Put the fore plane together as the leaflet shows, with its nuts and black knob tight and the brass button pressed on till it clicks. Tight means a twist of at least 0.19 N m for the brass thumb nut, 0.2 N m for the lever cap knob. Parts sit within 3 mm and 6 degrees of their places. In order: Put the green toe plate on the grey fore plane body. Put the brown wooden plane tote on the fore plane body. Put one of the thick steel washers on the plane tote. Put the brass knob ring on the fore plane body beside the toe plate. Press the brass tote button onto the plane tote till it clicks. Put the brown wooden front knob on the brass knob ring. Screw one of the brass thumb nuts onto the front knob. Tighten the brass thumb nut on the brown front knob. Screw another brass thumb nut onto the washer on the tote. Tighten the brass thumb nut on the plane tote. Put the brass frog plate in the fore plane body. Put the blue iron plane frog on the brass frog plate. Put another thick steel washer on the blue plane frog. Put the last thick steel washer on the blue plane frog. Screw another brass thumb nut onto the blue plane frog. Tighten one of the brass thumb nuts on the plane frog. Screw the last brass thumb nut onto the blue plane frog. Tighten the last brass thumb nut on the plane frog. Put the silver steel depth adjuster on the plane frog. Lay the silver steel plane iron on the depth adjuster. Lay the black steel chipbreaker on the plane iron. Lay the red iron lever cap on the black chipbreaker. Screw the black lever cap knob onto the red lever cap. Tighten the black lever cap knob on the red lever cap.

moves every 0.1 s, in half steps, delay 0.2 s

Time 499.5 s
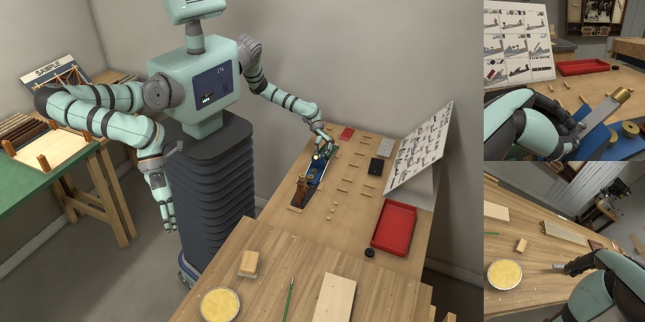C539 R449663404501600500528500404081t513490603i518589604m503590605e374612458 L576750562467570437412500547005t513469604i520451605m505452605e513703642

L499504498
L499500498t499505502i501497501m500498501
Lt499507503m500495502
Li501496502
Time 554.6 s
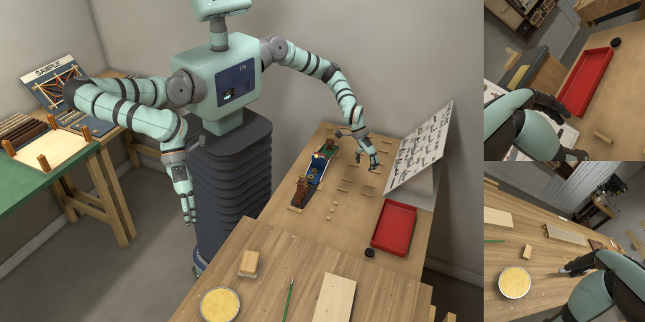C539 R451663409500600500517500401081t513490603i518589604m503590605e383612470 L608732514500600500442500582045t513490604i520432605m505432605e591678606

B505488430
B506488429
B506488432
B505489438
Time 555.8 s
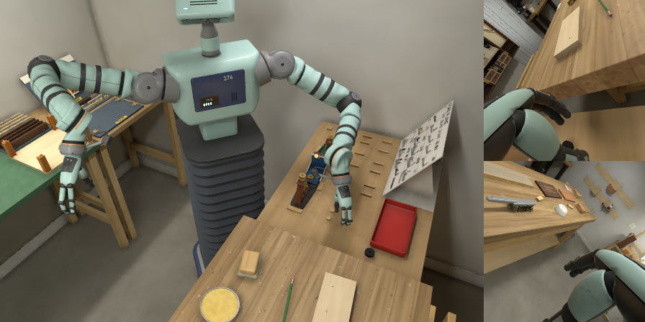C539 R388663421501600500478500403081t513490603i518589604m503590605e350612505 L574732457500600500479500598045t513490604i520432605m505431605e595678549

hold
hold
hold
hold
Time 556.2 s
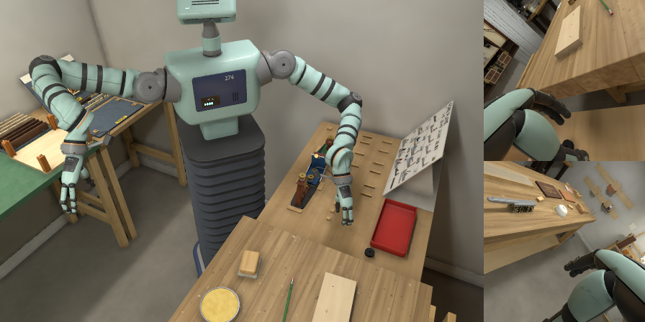C539 R389664421501600500478500403081t513490603i518589604m503590605e350612505 L574732457500600500478500598045t513490604i520432605m505431605e595678549

hold
L511506497500494500500
L524516490500484500500
L538530482500474500500
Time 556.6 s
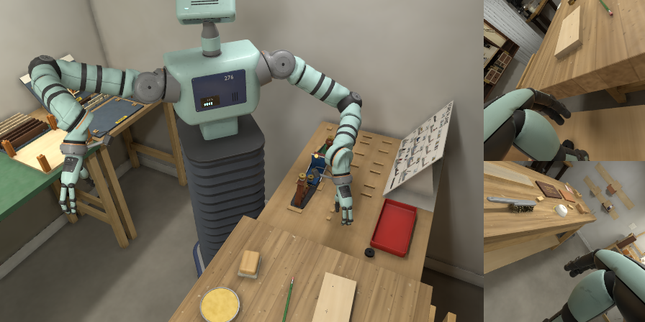C539 R389663421501600500478500403081t513490603i518589604m503590605e350612505 L575733457500600500477500597045t513490604i520432605m505431605e595679549

L551542475498466499500
L561552469498460499500
L568556467498458499500
L563554470499460498500
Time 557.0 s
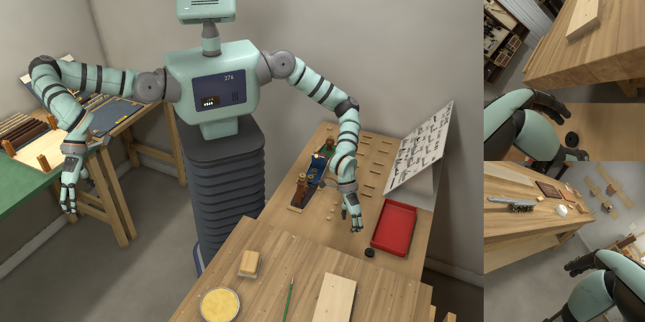C539 R389664421501600500478500403081t513490603i518589604m503590605e350612504 L584741453499600500457499590045t513490604i520432605m505431605e590684544

L553546475499464498500
L540538482499472498500
L529532487499480498500
L517526492
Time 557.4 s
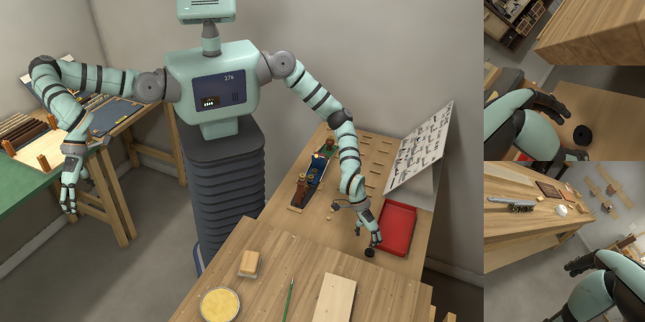C539 R389664421501600500478500403081t513490603i518589604m503590605e350612505 L598753446499600500432499574045t513490604i520432605m505431605e582689535

L509516498500496500500
L504506501
hold
hold
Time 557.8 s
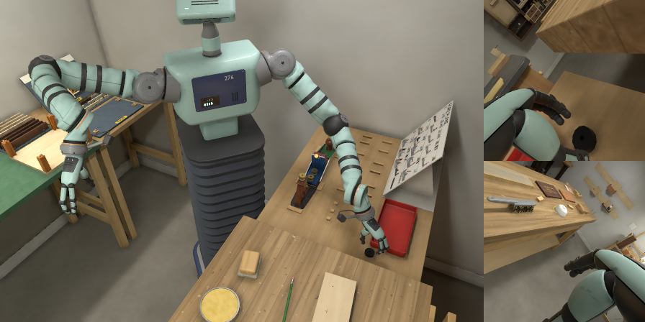C539 R389664421501600500478500403081t513490603i518589604m503590605e350612505 L600758444499600500429499570045t513490604i520432605m505431605e580690531

L499514502499498498500
L498528501
L498526501
L499520502
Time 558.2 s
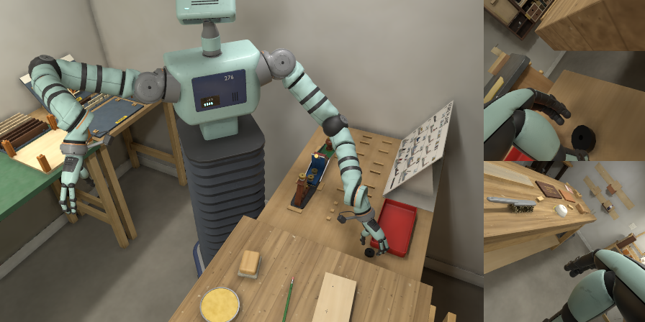C539 R389663421501600500478500403081t513490603i518589604m503590605e350612505 L600760444500600500428500569045t513490604i520432605m505431605e578691530

L499512502
L501506502
hold
hold
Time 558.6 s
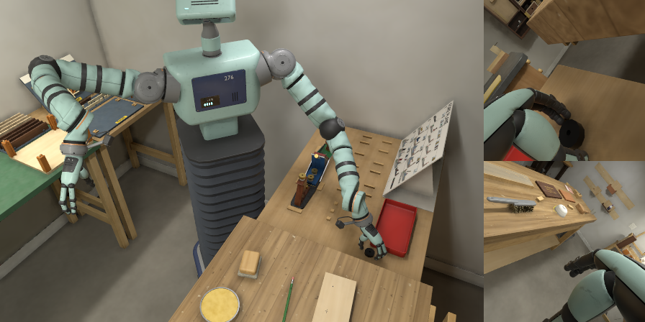C539 R389664421501600500478500403081t513490603i518589604m503590605e350612505 L600765444500600500428500569045t513490604i520432605m505431605e576692529

Lt500497500i500503500m500503500
Lt500495500i500505500m500505500
Lt500495500i500505500
Lt500495500i500505500m500505500
Lt500496500i500505500m500505500
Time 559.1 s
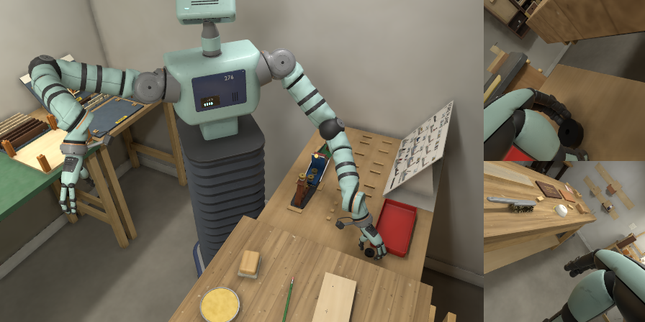C539 R389664421501600500478500403081t513490603i518589604m503590605e350612505 L600765444500600500428500569038t513486604i520436605m505435605e576692529

Lt500496500i500505500
Lt500496500i500505500m500505500
Lt500496500i500505500m500505500
Lt500501500i500499500m500502500
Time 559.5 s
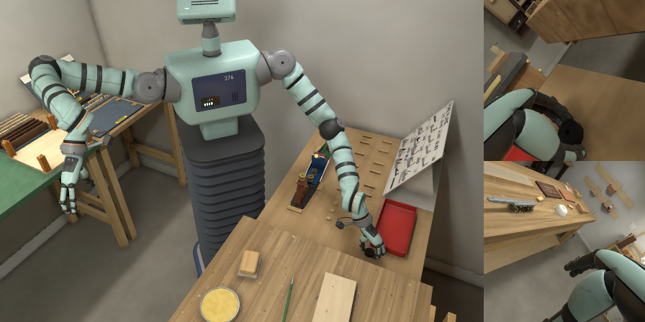C539 R389664421501600500478500403081t513490603i518589604m503590605e350612505 L600765444500600500428500569030t513483605i520441605m505440605e576692529

Lt500493498i500502499m500502499
Lt501486497i499505499m500504498
Lt501483496i499507498m500505498
Lt501486497m500506498
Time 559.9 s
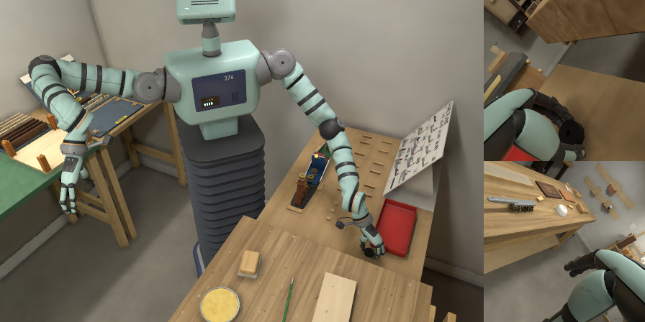C539 R389664421501600500478500403081t513490603i518589604m503590605e350612505 L600765444500600500428500569027t513481604i520442605m505441605e576692529

Lt501485497i499509498m500508498
hold
Lt501485496
hold
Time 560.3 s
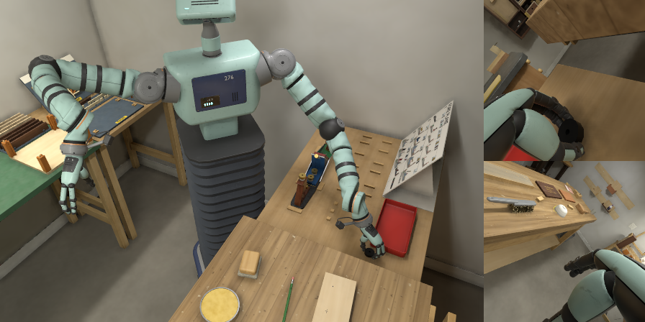C539 R389664421501600500478500403081t513490603i518589604m503590605e350612505 L600765444500600500428500569026t513480604i520442605m505442605e576692529

L499494502t502483495i499509498
L499484502m500508497
L501474502
L501464502
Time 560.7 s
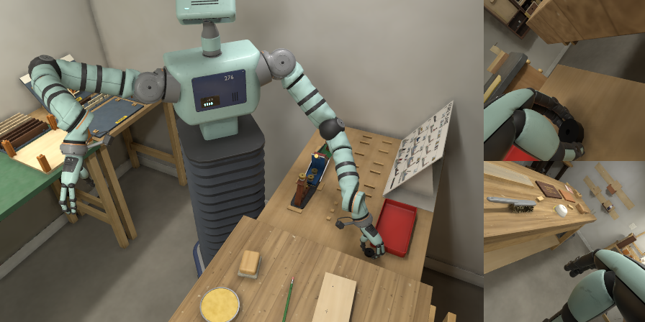C539 R389664421501600500478500403081t513490603i518589604m503590605e350612505 L600763444500600500428500569025t513480604i521442605m506442605e576691529

L500458506
L498450522e532488532
L498446543
L495462569
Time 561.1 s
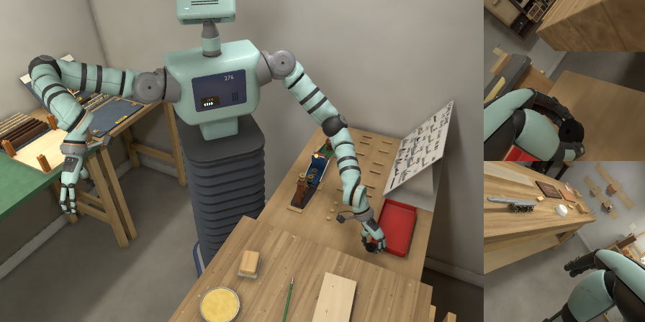C539 R389664421501600500478500403081t513490603i518589604m503590605e350612505 L600755446501600500428501569025t513480604i521442605m506442605e581690534

L493480590
L493492590
L492498579
L495502563
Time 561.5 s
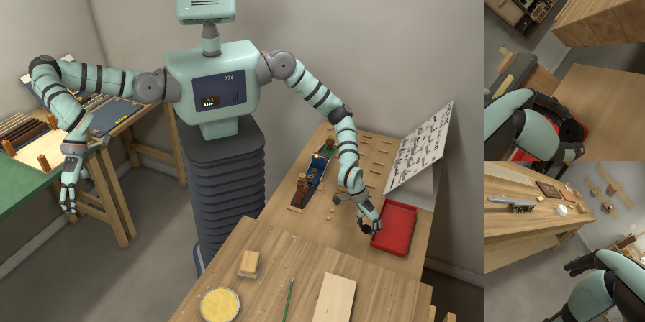C539 R389663421501600500478500403081t513490603i518589604m503590605e350612505 L598750465501600499428501569025t513480604i521442605m506442605e588689552

L497504549e511490541
L497504532
L499506516
L500504508
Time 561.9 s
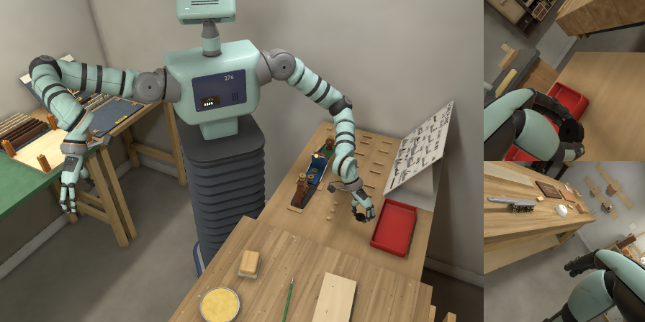C539 R389663421501600500478500403081t513490603i518589604m503590605e350612504 L597751474501600500428501569025t513480604i521442605m506442605e590688562

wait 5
L500496500
hold
hold
hold
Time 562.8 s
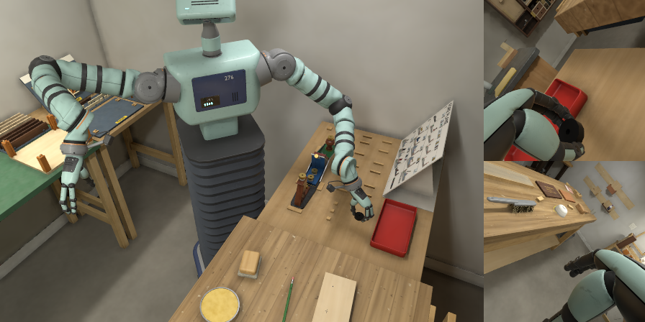C539 R389664421501600500478500403081t513490603i518589604m503590605e350612504 L597751474500600500428500569025t513480604i521442605m506442605e590688562

B498499505
B493496518
B487492536
Lt503483496m499508497 B483489550
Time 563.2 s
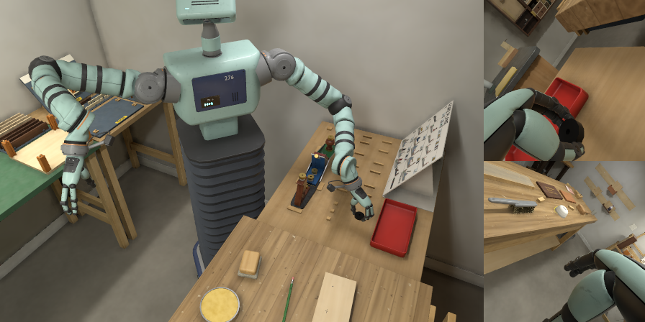C539 R393664419500600500482500402081t513490603i518589604m503590605e350612503 L598752480500600500425500566025t513480604i521442605m506442605e589688566

B480487556
B480487555
B483490546
B489494531
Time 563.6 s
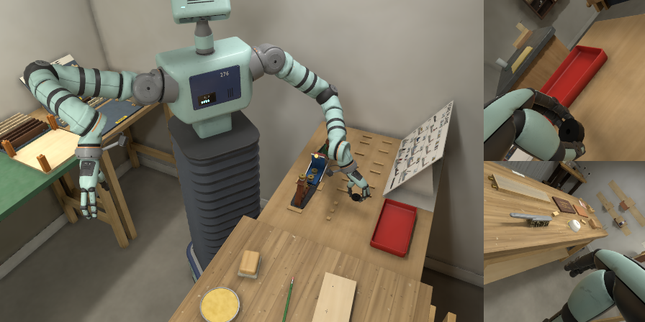C539 R406663416501600500498500400081t513490603i518589604m503590605e351612490 L599751510501600500415501553025t514480604i521442605m505442605e577688591

hold
hold
hold
hold
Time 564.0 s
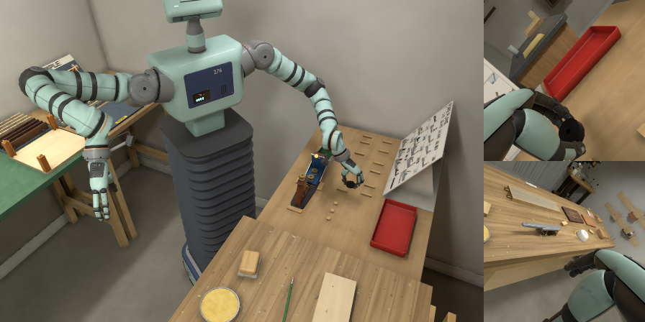C539 R410664414501600500502500400081t513490603i518589604m503590605e353612485 L600751515500600500413500550025t514480604i521442605m505442605e572688599

hold
hold
hold
hold
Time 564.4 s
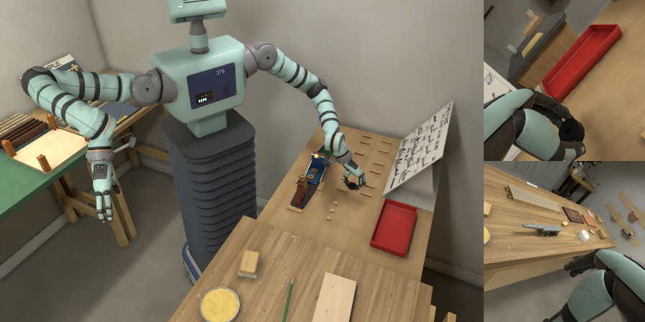C539 R411663414501600500502500400081t513490603i518589604m503590605e353612486 L600751515500600500413500550025t514480604i521442605m505442605e572688599

Lt500483495i498510497
hold
L501496502
L496492513501494504500
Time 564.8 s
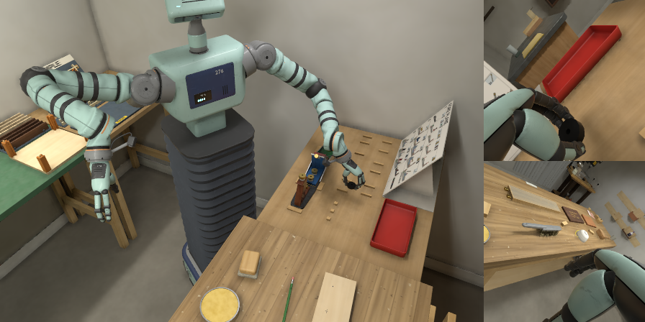C539 R410664414501600500502500400081t513490603i518589604m503590605e353612485 L600751515500600500413500550025t513480604i520442605m505442605e572688599

L493486525500486508500
L492480537500480515500
L490478551500472521500
L487476567497462526500
